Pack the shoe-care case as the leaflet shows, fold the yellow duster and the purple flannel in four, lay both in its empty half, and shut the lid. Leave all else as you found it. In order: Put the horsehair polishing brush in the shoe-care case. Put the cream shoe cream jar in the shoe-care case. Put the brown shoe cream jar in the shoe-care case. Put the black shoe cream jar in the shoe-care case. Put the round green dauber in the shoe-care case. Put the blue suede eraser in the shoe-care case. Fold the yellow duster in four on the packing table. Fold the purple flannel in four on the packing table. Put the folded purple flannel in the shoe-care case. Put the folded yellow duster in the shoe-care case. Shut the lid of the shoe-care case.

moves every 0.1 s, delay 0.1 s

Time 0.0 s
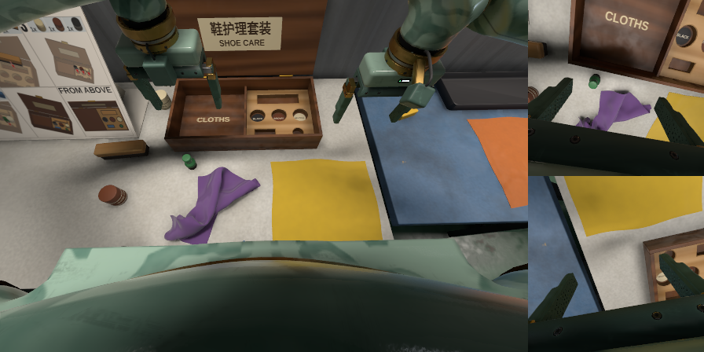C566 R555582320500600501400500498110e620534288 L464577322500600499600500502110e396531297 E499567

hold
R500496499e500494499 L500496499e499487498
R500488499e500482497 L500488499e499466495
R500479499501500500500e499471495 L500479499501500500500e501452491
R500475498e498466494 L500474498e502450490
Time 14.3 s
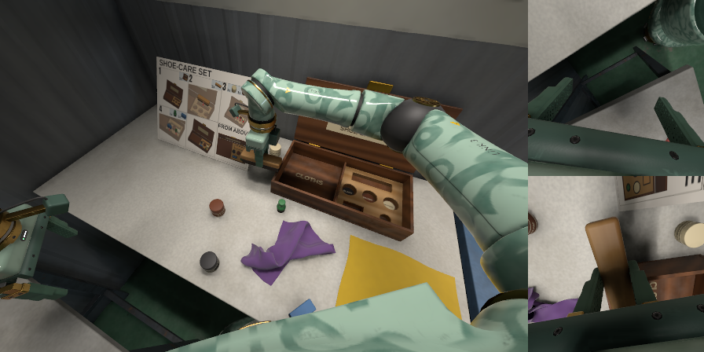C552 R507609352499600501536499593033e575553319 L404602277501600500538500408110e364538217 E488552

R559500496499502499500
R559500496
R559500496e547499479
R559500496499501500500
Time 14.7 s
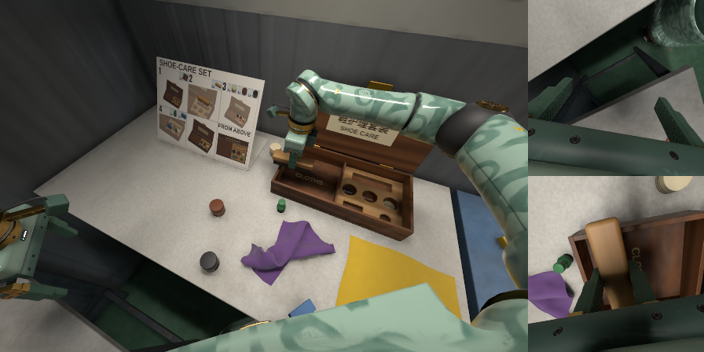C552 R531609351499600501537500593033e596552312 L404602277501600500538500408110e364538217 E488552

R559500496499502500500
R558500496
R558500497500501500500
R558500497500502500500
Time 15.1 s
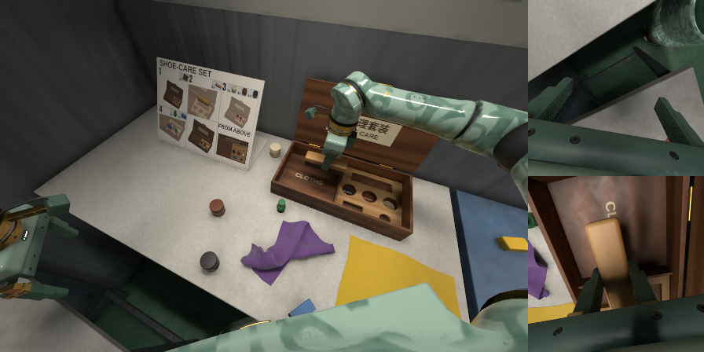C552 R555610349499600500539500592033e612550301 L404602277500600500538500408110e364538217 E488552

R558500496
R557500496500501499500
R556501496500501499500
R550509497
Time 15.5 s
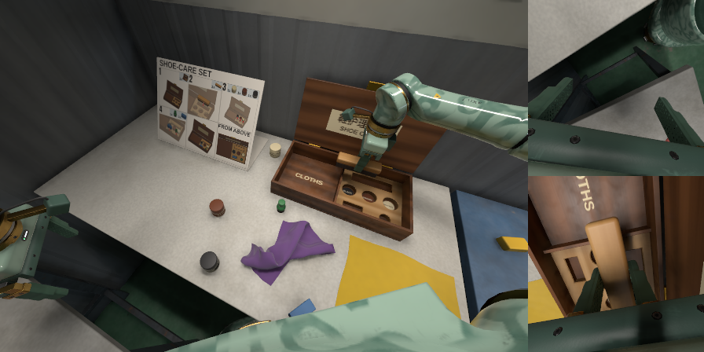C552 R579610348499600500541500591033e624546289 L404602277500600500538500408110e364538217 E488552

R541519497500501500500
R524524498
R509522499
R501513500
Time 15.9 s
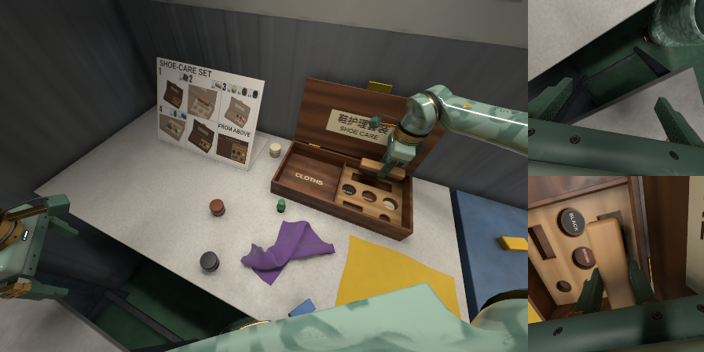C552 R593618347499600500542500591033e626547284 L404602277500600500538500408110e364538217 E488552

R499504500
hold
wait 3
R499499500
hold
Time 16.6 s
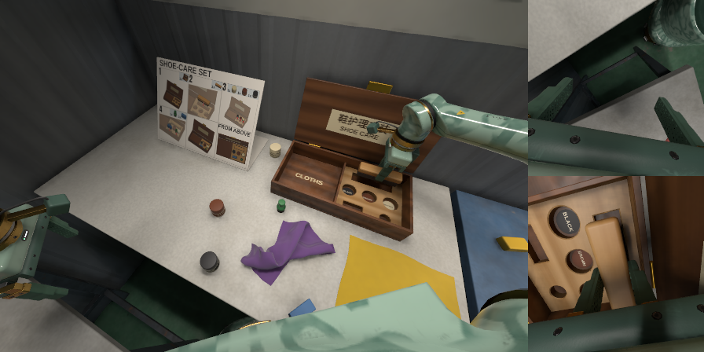C552 R593620347499600500542500591033e626548285 L404602277500600500538500408110e364538217 E488552

hold
hold
R500504500500501500500
R499509500
R499512500500501499500
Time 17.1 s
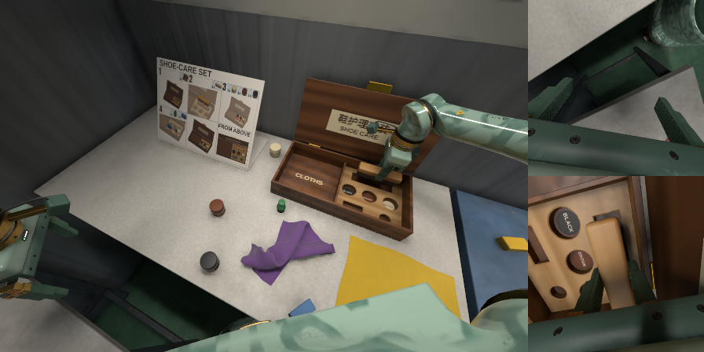C551 R593622347499600500542500591033e626549285 L404602277500600500538500408110e364538217 E488552

R500512501500501499500
R500512500
R499511499
R500510500
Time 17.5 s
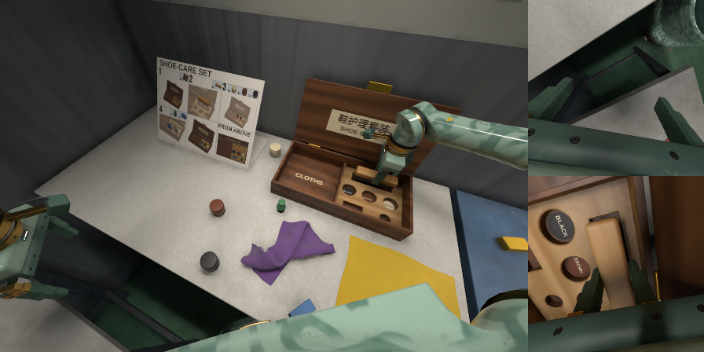C552 R593627347500600500543500590033e625551286 L404602277500600500538500408110e364538217 E488552

R500510500500500500510
R500506500500500500508
hold
hold
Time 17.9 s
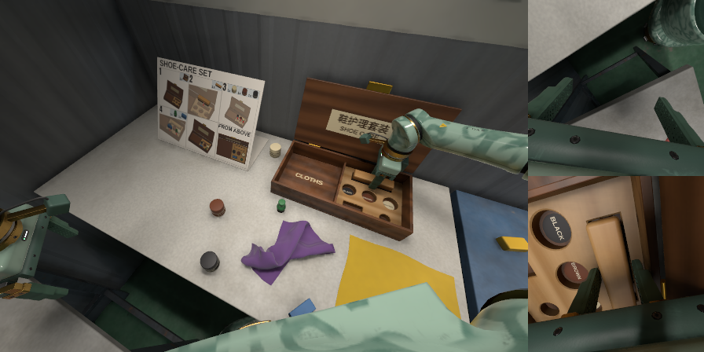C551 R593630347500600500543500590041e624552287 L404602277500600500538500408110e364538217 E488552

R501498500
R500489500
R500478500
R500464500
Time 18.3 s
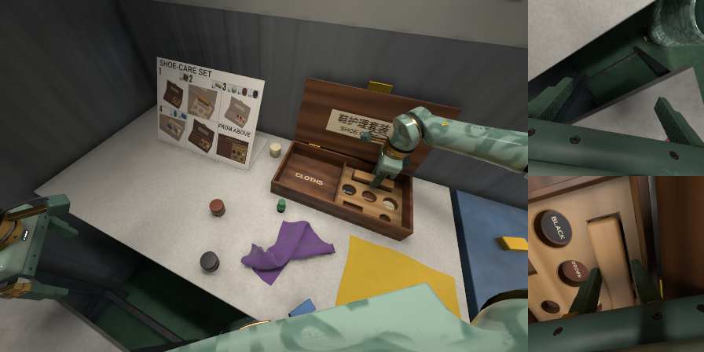C552 R593626347500600500543500590041e625550286 L404602277500600500538500408110e364538217 E488552

R499455500500501500500
R490453504500504501500
R479458509501508501500
R466473516502512502500
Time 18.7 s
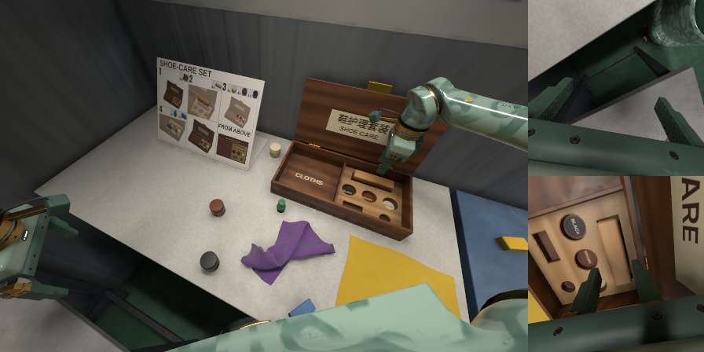C551 R589608349499600501548499588041e625545287 L404602277500600500538500408110e364538217 E488552

R456489521503516502521
R451498523504518503500
R451500523504518503500
R452500523504518503500
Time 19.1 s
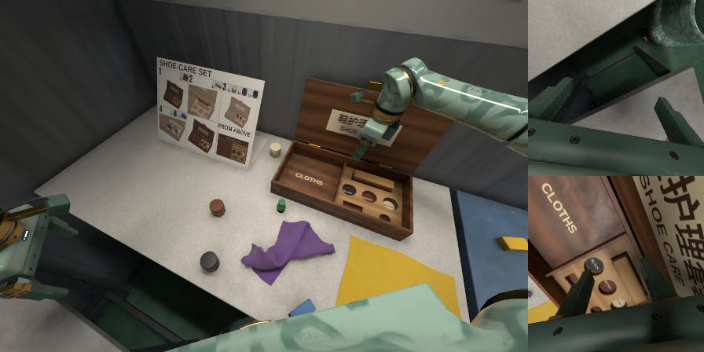C552 R570605358497600506568498573062e616549298 L404602277500600500538500408110e364538217 E488552

R451499524505518503500
R451499523505518503500
R451499523505518503500
R452500523504518503500
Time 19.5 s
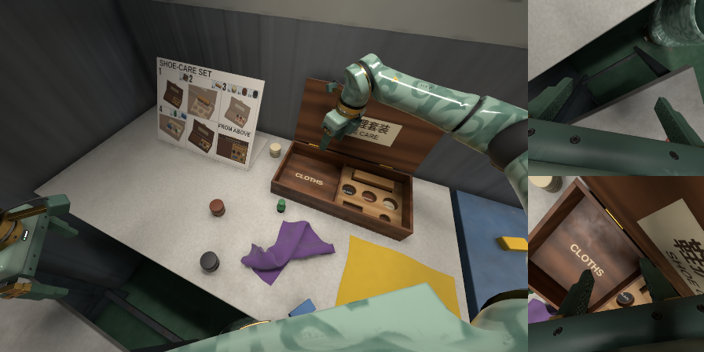C552 R549605368495599513585497553062e602552308 L404602277500600500538500408110e364538217 E488552

R452500524504518502500
R451499524505518502500
R452499523505517503500
R452502523505517503500e453497515
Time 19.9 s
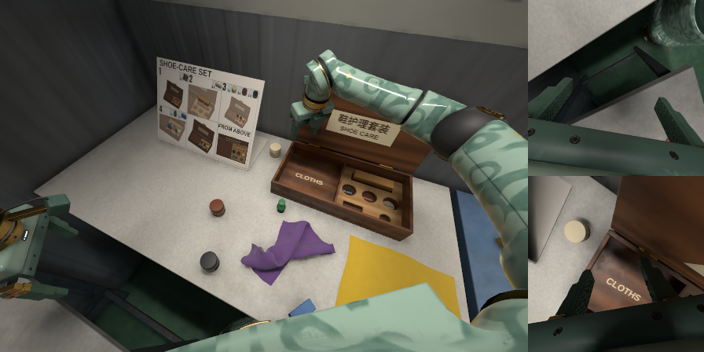C552 R529605378496598520596498529062e583554317 L404602277500600500538500408110e364538217 E488552

R455507522505517502500e451496512
R466520517504513502500e460502506
R479532510503508502500e472511501
R492533505502504501500e485515498
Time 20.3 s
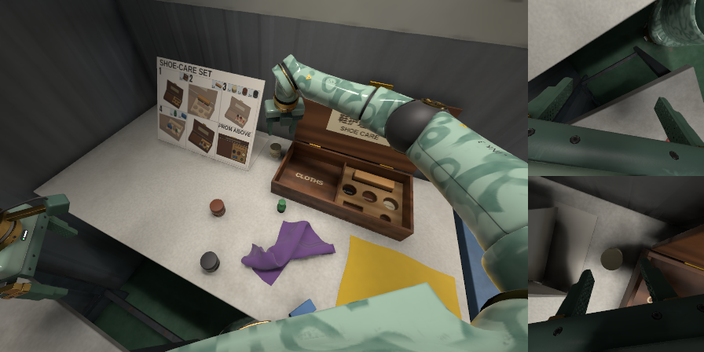C552 R514612385497597525600500510062e566555320 L405602277500600500538500408110e364538217 E488552

R499525502e493514497
R500513500
hold
hold
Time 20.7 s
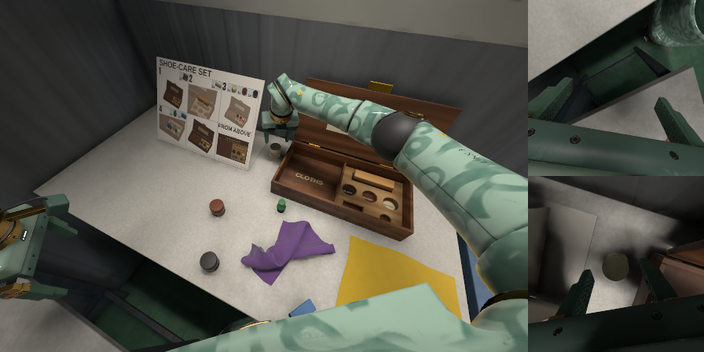C552 R514619386498597526600500509062e564559319 L404602277500600500538500408110e364538217 E488552

hold
R501500500
hold
hold
R502500500
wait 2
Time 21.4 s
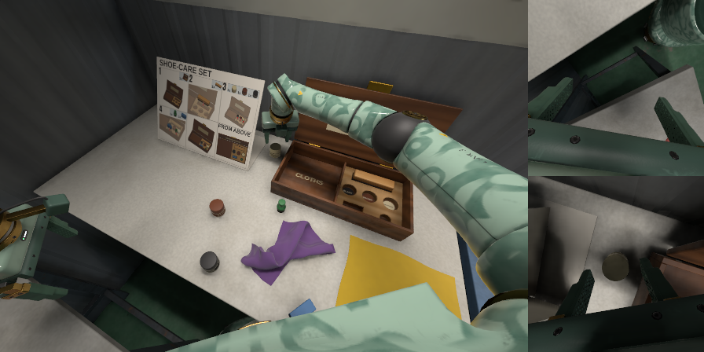C552 R514619386498597526600500509062e564559319 L404602277500600500538500408110e364538217 E488552

R500499499
hold
R499503499
R498511499
R498518499
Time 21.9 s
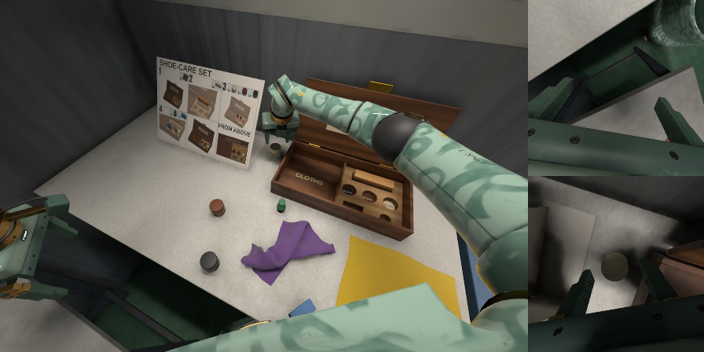C552 R514621386498597526600500509062e563560318 L404602277500600500538500408110e364538217 E488552

R499521499
R499519499
R500517499
R500511500
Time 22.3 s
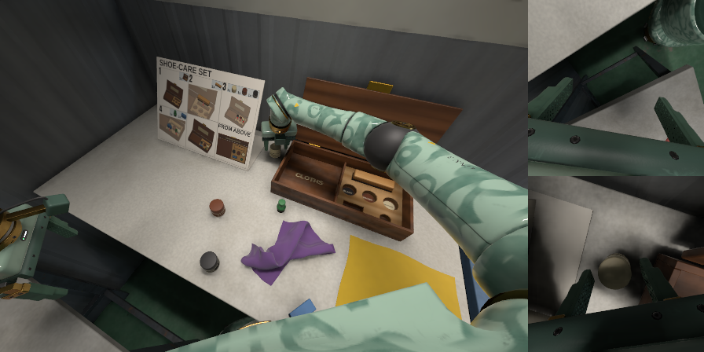C552 R513629386498597525600500509062e561564317 L404602277500600500538500408110e364538217 E488552

R500505500
hold
hold
R500500499500501500460
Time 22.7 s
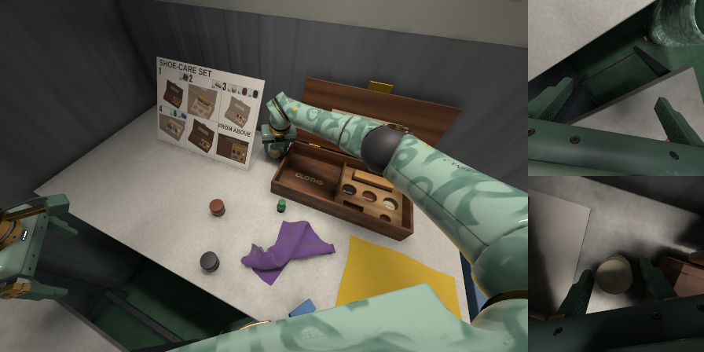C552 R513631386498597526600500509062e560564317 L404602277500600500538500408110e364538217 E488552

R500500499500501500460
R500499499500500500460
hold
R501494500
R501484500
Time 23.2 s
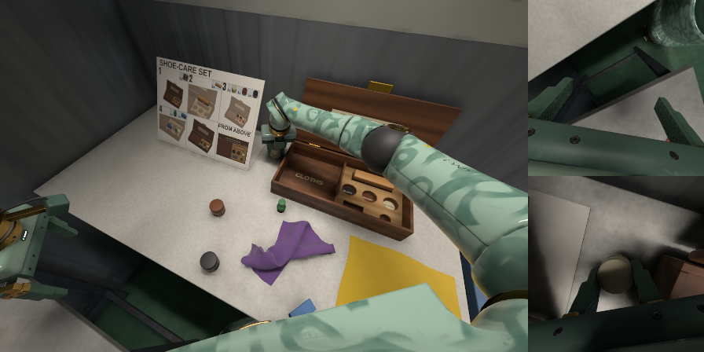C552 R513631385498597526600500508040e561564317 L404602277500600500538500408110e364538217 E488552

R501471499
R501459496500499500500
R504457486500495500500
R509464471499489500500
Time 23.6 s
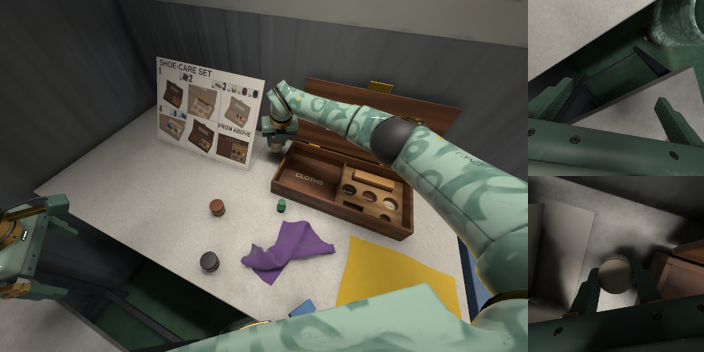C552 R514618384497596526600500510040e568557319 L404602277500600500538500408110e364538217 E488552

R517475461499485500500
R527485458499484500500
R536493462499484500500
R543499468499484500500
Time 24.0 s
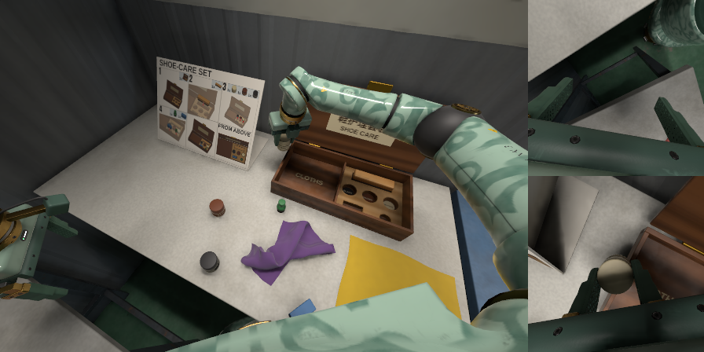C552 R522609369492596526595500530040e589554314 L404602277501600500538500408110e364538217 E488552

R546502473499485500500
R548503474499486500500
R548503475499486500500
R549503475499486500500
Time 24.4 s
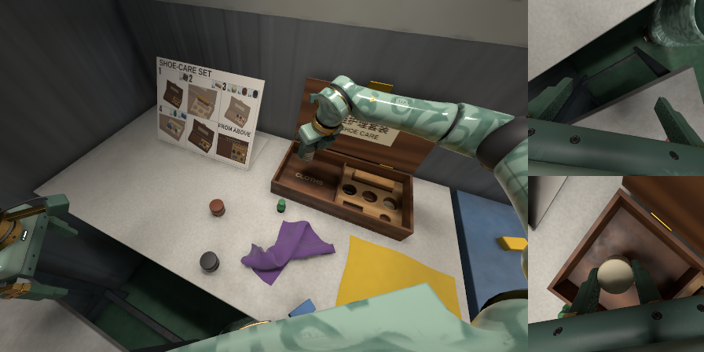C552 R541609358487596523587500549040e610552303 L404602277501600500538500408110e364538217 E488552

R548503475500486500500
R548503475500486500500
R548502475500486500500
R548502475499486500500
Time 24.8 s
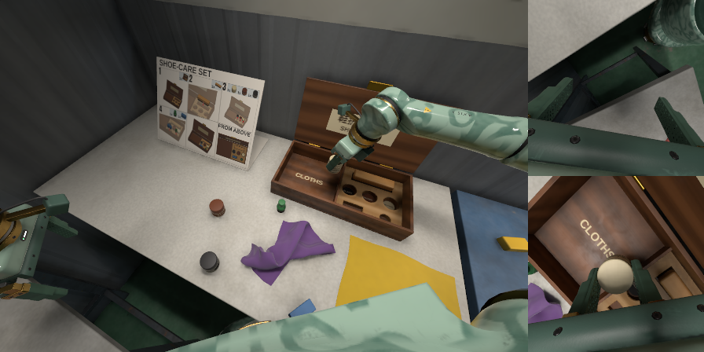C552 R561611347483597520575500566040e625548287 L404602277500600500538500408110e364538217 E488552

R548503475499486500500
R548502475500486500500
R548502474500486500500
R548502475500486500500
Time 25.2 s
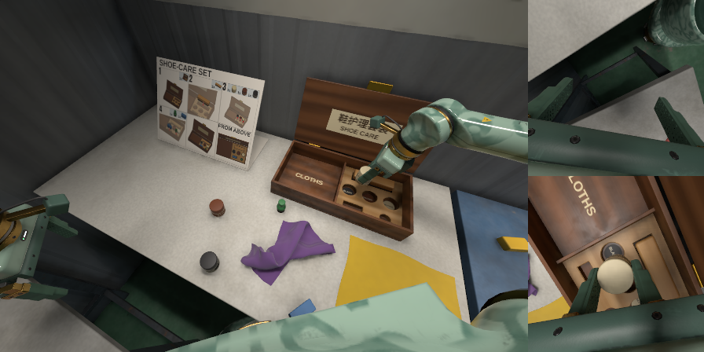C552 R581612337479597516560500580040e634540269 L404602277500600500538500408110e364538217 E488552

R544507477500487500500
R539516480500489500500
R527522486499492500500
R514522492
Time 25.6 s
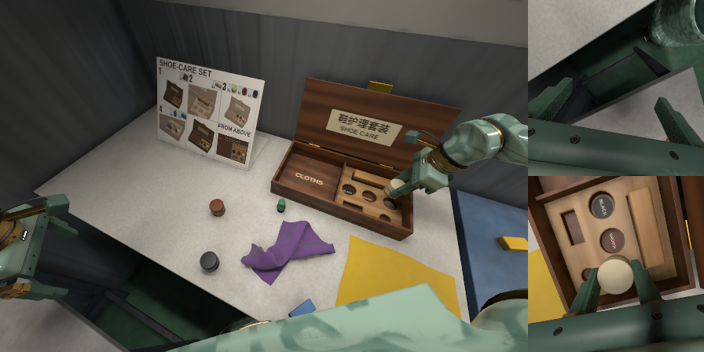C551 R598617328477597512545500589040e637536260 L404602277500600500538500408110e364538217 E488552

R504516497
R501507499
hold
hold
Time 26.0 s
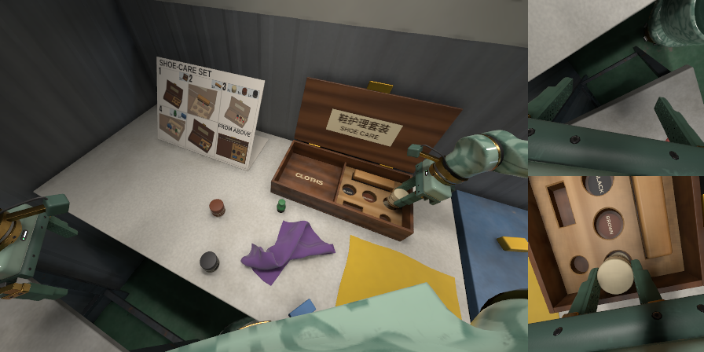C552 R600622326477597511543500590040e637536261 L404602277500600500538500408110e364538217 E488552

hold
R500505501
R499510501
R500513501
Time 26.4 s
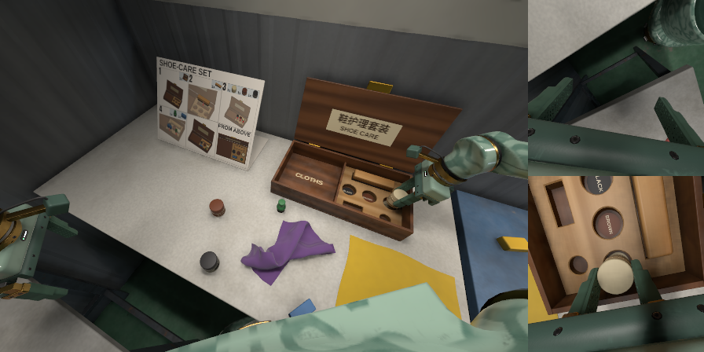C551 R600625327477597510543501590040e637537262 L404602277500600500538500408110e364538217 E488552

R500512500
R500512499
R501511499500501500510
R501507499500501500507
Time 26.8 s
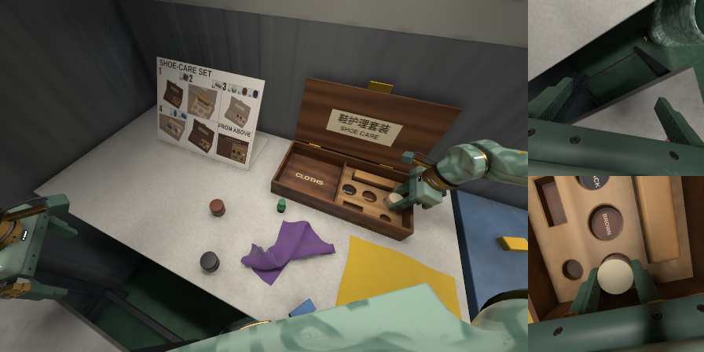C552 R600630327477597511544500590050e636539264 L404602277500600500538500408110e364538217 E488552

R500500499
R500490499
R499477500
R496463500
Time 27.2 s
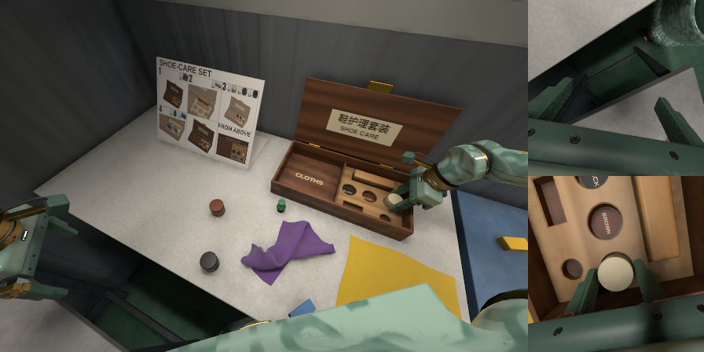C552 R600626327477597511544500590047e637537262 L404602277500600500538500408110e364538217 E488552

R488457499500499499500
R471469499499499498500
R454487499498500498523
R444497499498500497500
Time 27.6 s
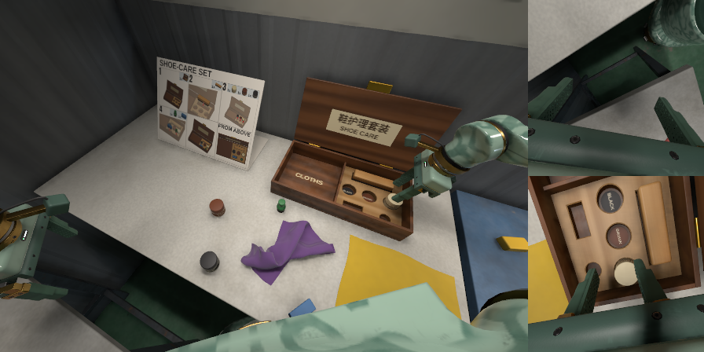C551 R589613327479597510544500590053e637537263 L404602277500600500538500408110e364538217 E488552

R443499498499500497500
R443500498499499497500
R443500498499499498500e480520541
R443500498498500498500
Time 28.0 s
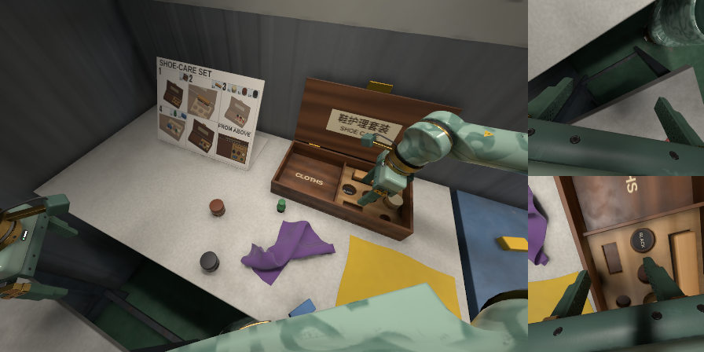C551 R565613326483598508543500590070e630546278 L404602277500600500538500408110e364538217 E488552

R443499498499500497500
R444500497499500497500
R444500498499499497500
R444500498498499497500
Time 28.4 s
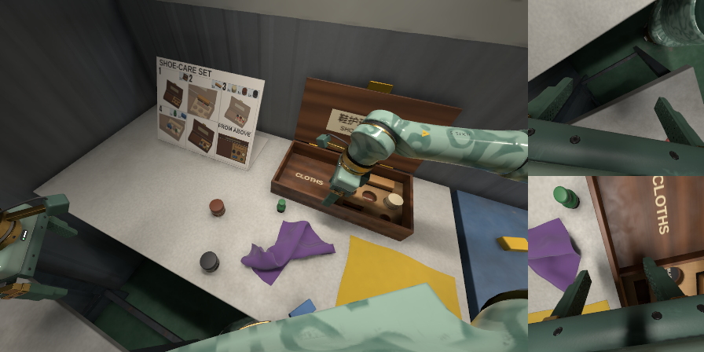C551 R541613325487599506543500590070e616553297 L404602277500600500538500408110e364538217 E488552

R444499499498500497500
R444499498499500497500
R444499498499499498500
R444500498499499498500
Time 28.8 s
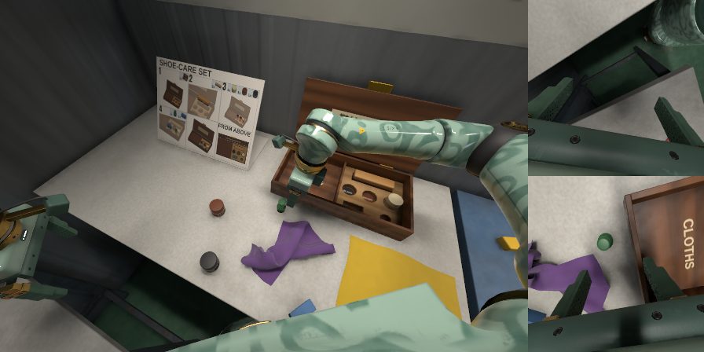C552 R517613325492600504543500590070e593558312 L404602277500600500538500408110e364538217 E488552

R444500498499500498500
R443499498499500497500
R444499498499500497500
R444500498499500498500
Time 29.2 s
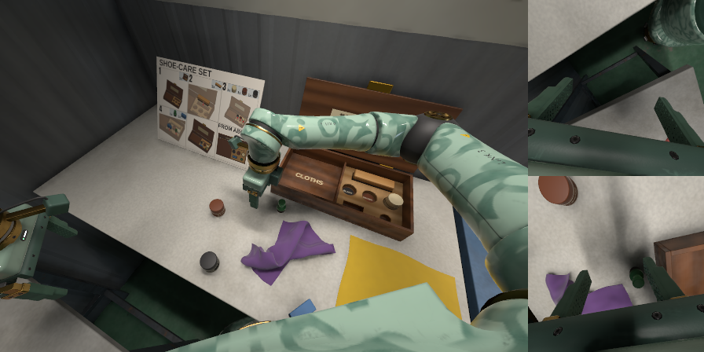C552 R494613324496600501543500590070e568558319 L404602277500600500538500408110e364538217 E488552

R444500498499499498500
R447503498499499498500
R452506499500500499500
R468512500500500500500
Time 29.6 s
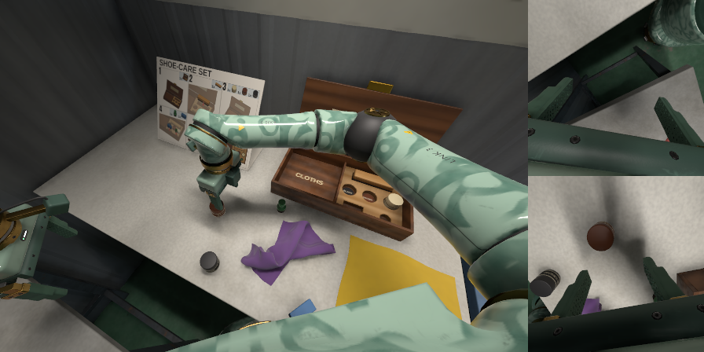C552 R471615324500600499543500590070e543557317 L405602277500600500538500408110e364538217 E488552

R486517500
R497513500
hold
R500500500501500500500
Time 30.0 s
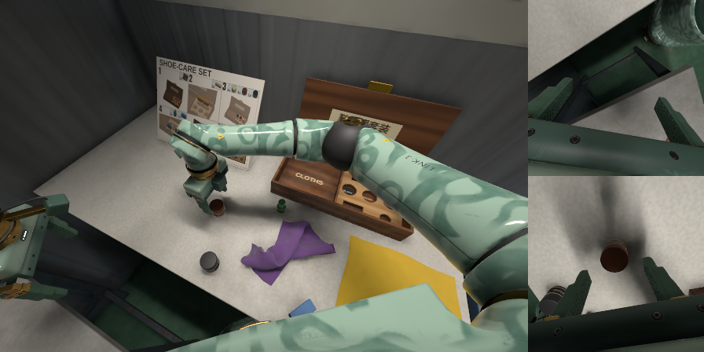C552 R467620323500600499542501591070e539559315 L404602277500600500538500408110e364538217 E488552

hold
R501501500
R501507499
R501515498
